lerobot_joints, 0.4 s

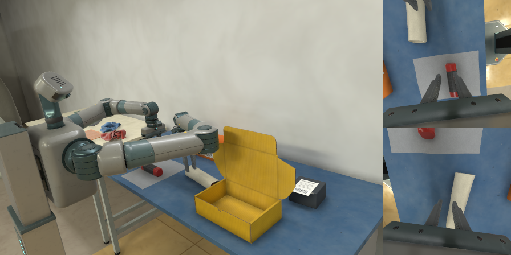R joints 89 29 -90 100 -92 96 -10, 601 -133 90, -1 -10 -99, 99 -14 0, 32. L joints 93 29 -89 109 93 -91 -10, 556 94 129, 0 0 -100, -100 -1 0, 39. Torso joints 623. Base. Camera -249 -1208 751, 61 73 -31, 74 -66 -11
{"right_j1.pos": 89.0, "right_j2.pos": 28.5, "right_j3.pos": -89.9, "right_j4.pos": 100.0, "right_j5.pos": -92.3, "right_j6.pos": 95.7, "right_j7.pos": -10.5, "right_grip.pos": 25, "left_j1.pos": 93.4, "left_j2.pos": 29.2, "left_j3.pos": -89.5, "left_j4.pos": 109.1, "left_j5.pos": 93.3, "left_j6.pos": -90.9, "left_j7.pos": -9.5, "left_grip.pos": 31, "t1.pos": 623.0, "forward.pos": 0.0, "left.pos": 0.0, "turn_left.pos": 0.0}

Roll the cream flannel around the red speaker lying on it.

{"right_j1.pos": 87.7, "right_j2.pos": 27.7, "right_j3.pos": -91.7, "right_j4.pos": 99.2, "right_j5.pos": -94.1, "right_j6.pos": 96.1, "right_j7.pos": -10.4, "right_grip.pos": 25, "left_j1.pos": 93.4, "left_j2.pos": 29.2, "left_j3.pos": -89.5, "left_j4.pos": 109.0, "left_j5.pos": 93.3, "left_j6.pos": -90.9, "left_j7.pos": -9.5, "left_grip.pos": 31, "t1.pos": 623.0, "forward.pos": 0.0, "left.pos": 0.0, "turn_left.pos": 0.0}
